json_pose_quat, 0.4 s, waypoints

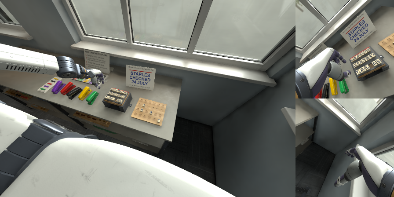R 346 -472 304, 0 0 -100, 100 0 0, 96, tips 15 -12 123, 21 106 124, 4 106 125, -13 107 122, -28 104 102. L 423 476 225, 1 0 -100, -100 -8 0, 17, tips 16 -25 125, 15 -70 125, 6 -43 74, -10 -40 66, -21 -39 59. Base. Head 22 53. Camera 118 27 675, 56 23 -80, 38 -93 0
{"right": {"position": [0.346, -0.472, 0.304], "rotation": [0.000, -0.707, -0.707, 0.000], "gripper": 0.096, "thumb": [0.015, -0.012, 0.123], "index": [0.021, 0.106, 0.124], "middle": [0.004, 0.106, 0.125], "ring": [-0.013, 0.107, 0.122], "little": [-0.028, 0.104, 0.102]}, "left": {"position": [0.423, 0.476, 0.225], "rotation": [0.001, -0.735, 0.678, -0.002], "gripper": 0.017, "thumb": [0.016, -0.025, 0.125], "index": [0.015, -0.070, 0.125], "middle": [0.006, -0.043, 0.074], "ring": [-0.010, -0.040, 0.066], "little": [-0.021, -0.039, 0.059]}, "base": [0.000, 0.000, 0.000], "head": [0.386, 0.926]}

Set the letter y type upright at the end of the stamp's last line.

{"right": {"position": [0.346, -0.471, 0.304]}, "left": {"position": [0.424, 0.476, 0.232], "rotation": [0.001, -0.731, 0.682, -0.001], "thumb": [0.015, -0.024, 0.124], "index": [0.015, -0.069, 0.125], "middle": [0.006, -0.044, 0.074], "little": [-0.021, -0.039, 0.060]}}
